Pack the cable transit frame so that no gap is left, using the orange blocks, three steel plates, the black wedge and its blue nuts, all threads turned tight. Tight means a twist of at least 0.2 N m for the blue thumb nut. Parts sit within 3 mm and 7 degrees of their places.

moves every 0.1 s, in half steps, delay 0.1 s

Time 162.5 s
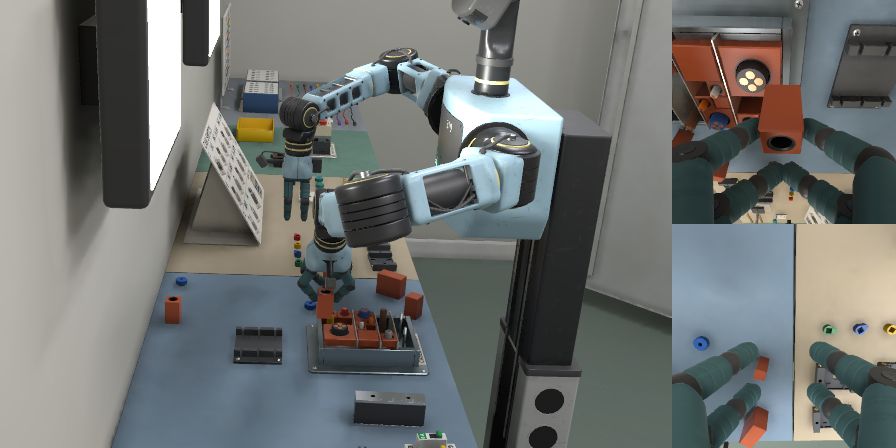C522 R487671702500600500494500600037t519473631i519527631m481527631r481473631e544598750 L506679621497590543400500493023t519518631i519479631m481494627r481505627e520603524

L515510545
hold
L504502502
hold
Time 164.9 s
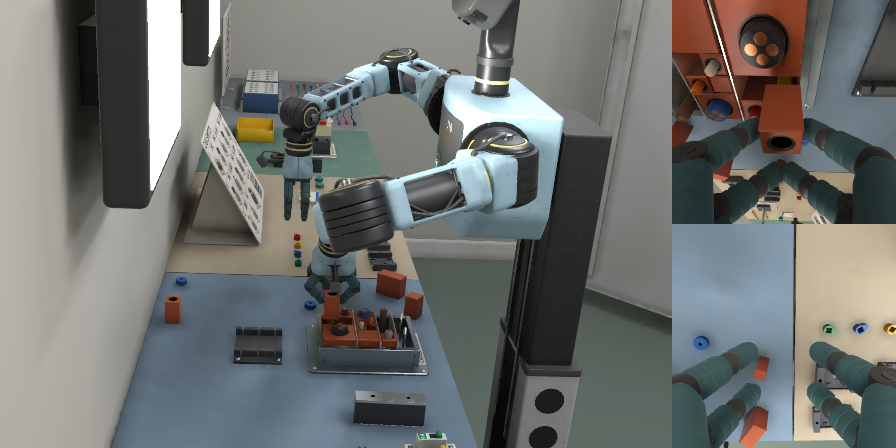C522 R488671702500600500494500600037t519473631i519527631m481527631r481473631e544598750 L509685629500589546400503495023t519518631i519479631m481494627r481505627e515609532

L502512498
L504512498
L504514498
L504514498
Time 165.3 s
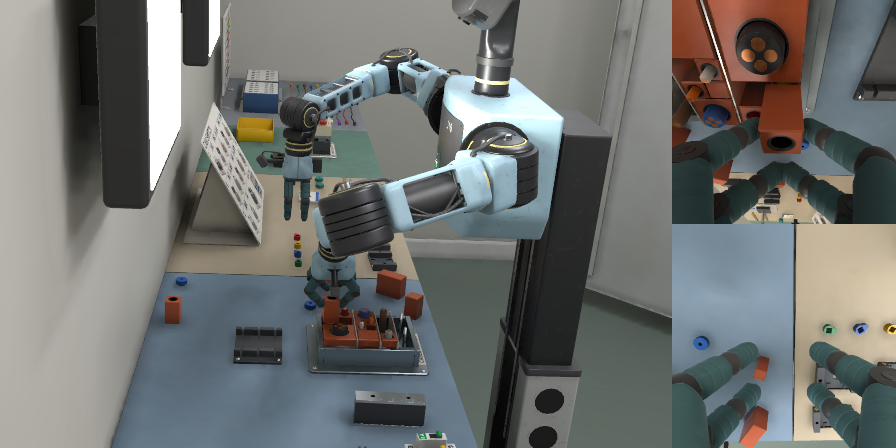C522 R488671702500600500494500600037t519473631i519527631m481527631r481473631e544598750 L509687629500589546400502495023t519518631i519479631m481494627r481505627e515610533

L502512498
L502512498
L502512498
L502512498e496498508
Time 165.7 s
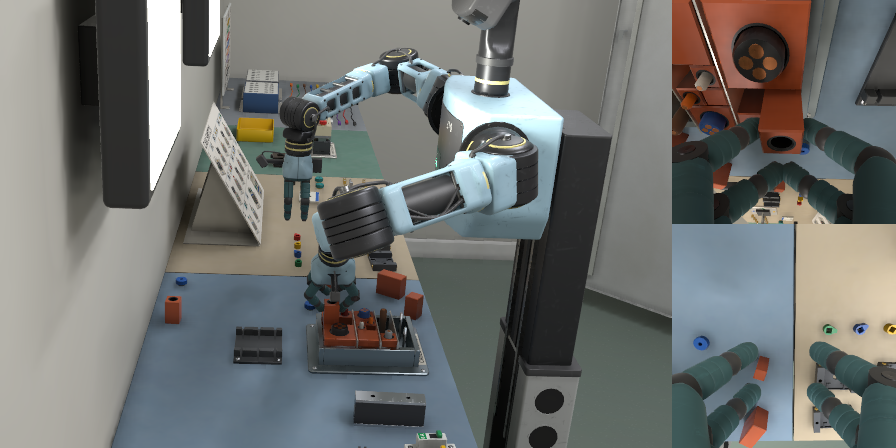C522 R488671702500600500494500600037t519473631i519527631m481527631r481473631e544598750 L509689629500589546400502495023t519518631i519479631m481494627r481505627e515612533

L502512498e496498508
L502512498e498502506
L502512498
L502514498
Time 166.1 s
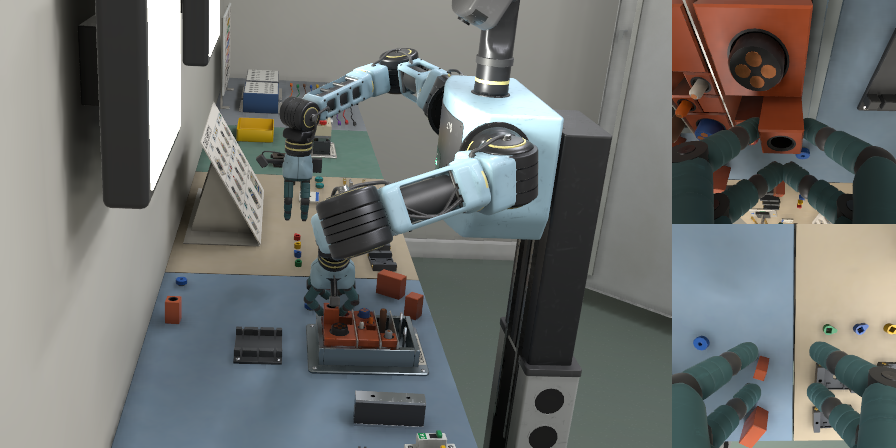C522 R488670702500600500494500600037t519473631i519527631m481527631r481473631e544598750 L509692629500589546400503495023t519518631i519479631m481494627r481505627e515612534

L502514498
L502512498
L502512498
L502512498
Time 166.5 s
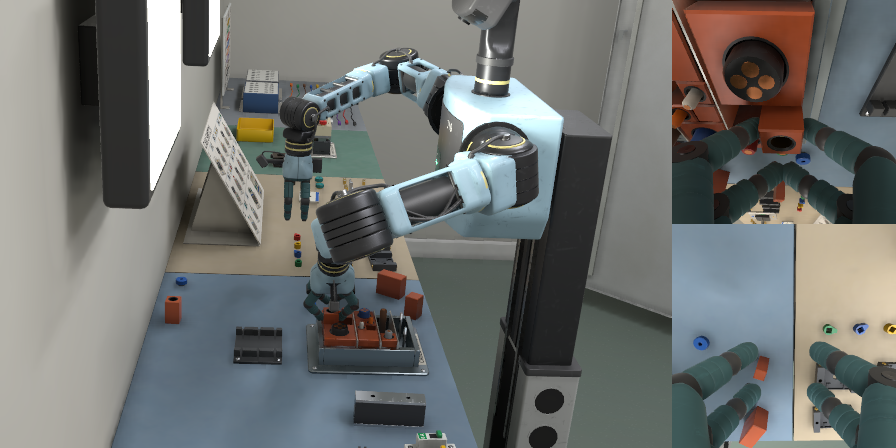C522 R488671702500600500494500600037t519473631i519527631m481527631r481473631e544598750 L509694629500589546400503495023t519518631i519479631m481494627r481505627e515614534

L502512498
L502512498
L504512498
hold
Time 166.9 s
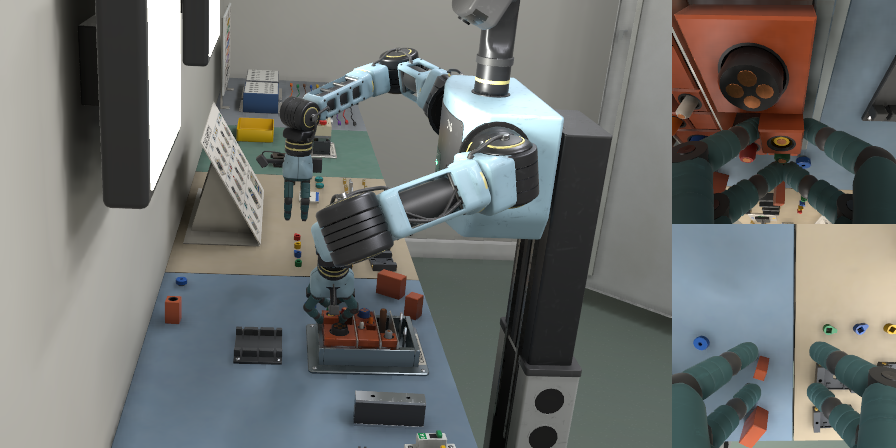C522 R488670701500600500494500600037t519473631i519527631m481527631r481473631e544598750 L509696629500589546400503495023t519518631i519479631m481494626r481505627e515615535

L502498498
hold
hold
hold
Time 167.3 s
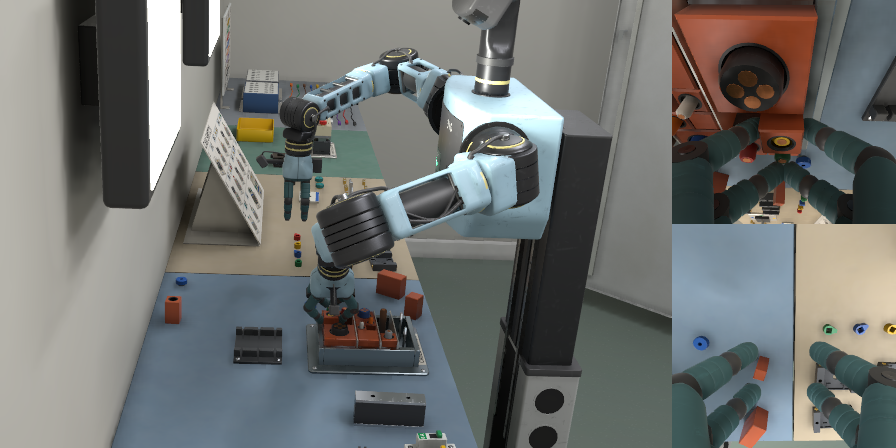C522 R488671702500600500494500600037t519473631i519527631m481527631r481473631e544598750 L509696629500589546400503495023t519518631i519479631m481494626r481506627e515615534

hold
hold
L504500498t500491497i500516494m500506497r500494497
L506500498t500499500i500502500m500501500r500499500
Lt500502500i500498500m500498500r500502500
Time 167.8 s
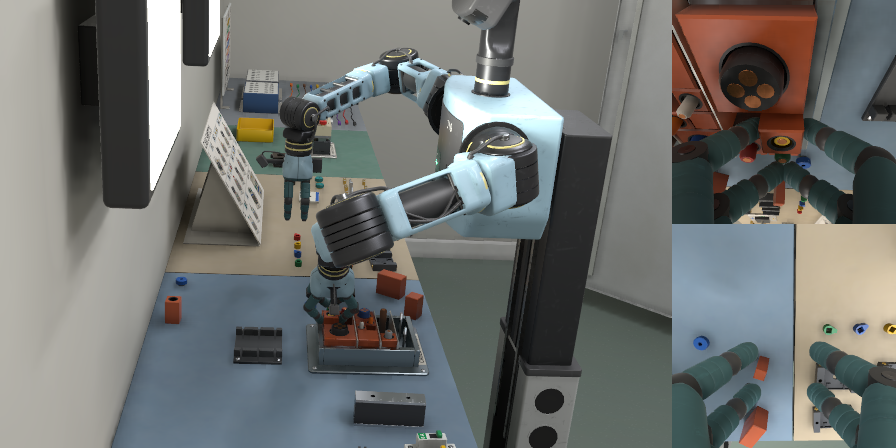C522 R488671702500600500494500600037t519473631i519527631m481527631r481473631e544598750 L509696629500589546400502495024t519518631i519479631m481494626r481506627e515615535

Lt500504500i500496500m500496500r500504500
Lt500508500i500492500m500487502r500513502
Lt500508500m500485503r500515503
Lt500505500i500498500m500485504r500514503
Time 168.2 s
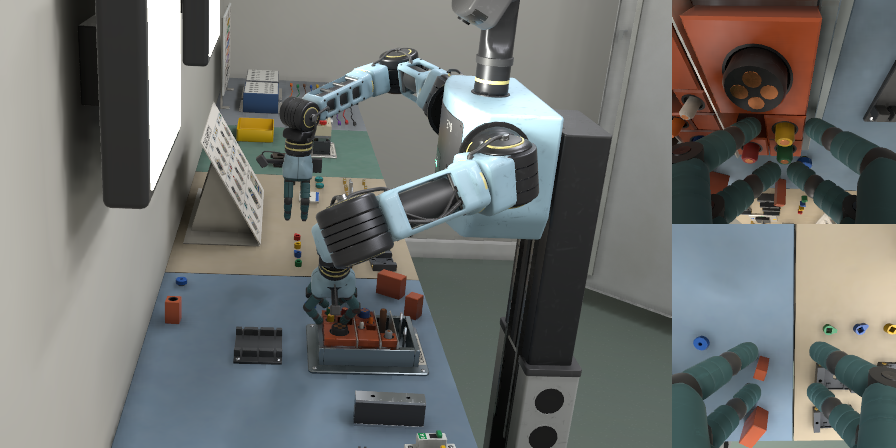C522 R488671702500600500494500600037t519473631i519527631m481527631r481473631e544598750 L510696629500589546400502495035t519525631i519474632m481487628r481513628e515615535

Lt500501500r500510502
Lt500499500m500493502
R506500496m500499500 L504496498m500492502r500504501
R521510491500508494500t500503500i500494499m500493499r500506499 L504480498m500491502
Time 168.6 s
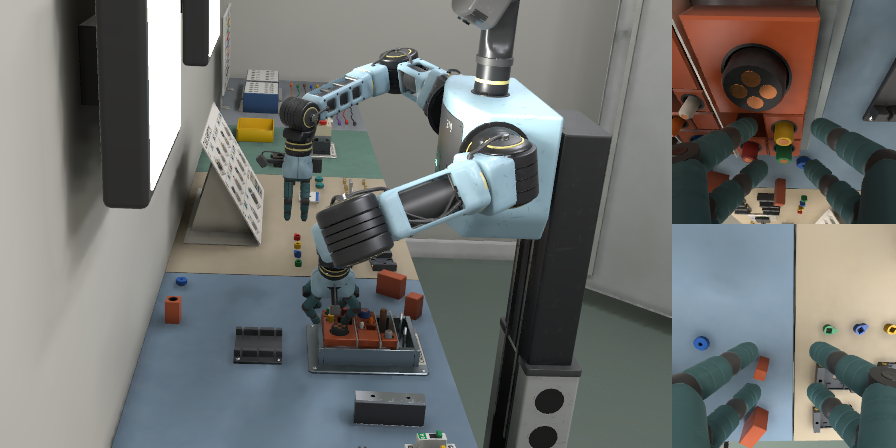C522 R487671701500600500494500600037t519473631i519527631m481527631r481473631e544598750 L509696629500589546400503495039t519527631i519472632m481479630r481525631e515615534

R541522483501516488500i500497500m500498500r500503500 L504460496m500490502
R570540468499528480500t500504499i500493498m500493498r500508498 L501442484498500500500m500492501
R593556458498538472500t500499500i500501500m500501500r500500501 L498434464494500500500m500499500
R605568452496544468500t500500501i500501501 L490442429488502499500m500502499e523442451
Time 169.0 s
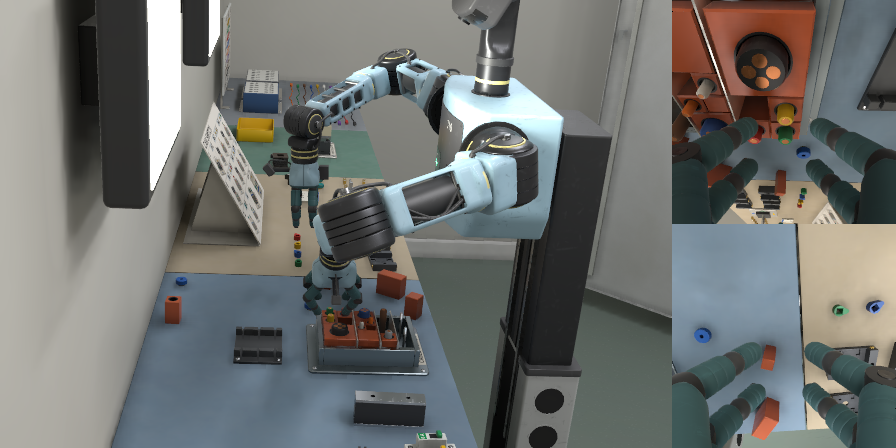C522 R495675698508600499505500600030t519477630i519522630m481522630r481478630e544599750 L509689628500589545400502494038t519527631i519473632m481470632r481526631e515612533

R603572454494544468500t500499501r500497501 L485454395482502501500e540442434
R578568467496532476500 L482466369478500501500e555444427
R547558479497518486500e488522493 L481472359476500500500
R523538489 L481474355474500498500m500501500
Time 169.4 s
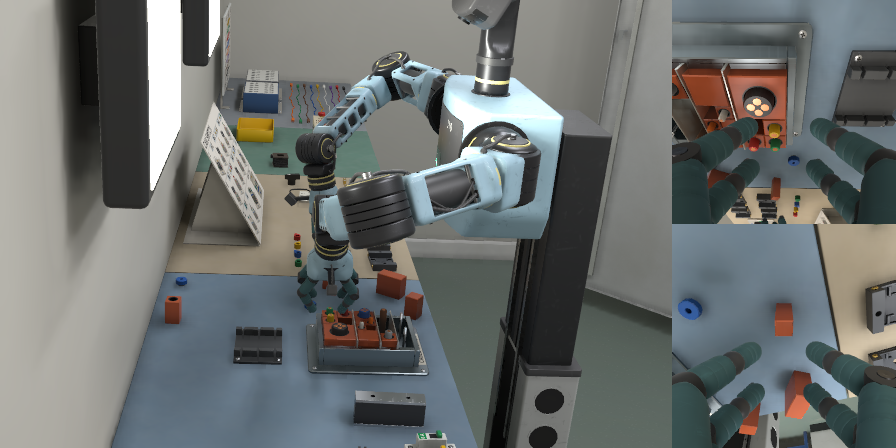C522 R511688691524597493528500596033t519476631i519524631m481524631r481476631e541602749 L506681608499594535400501494038t519527631i519473632m481473631r481526631e524601519

L481474355474500498500
L481476355474502498500
L481476355474502498500
L481476355472500498500
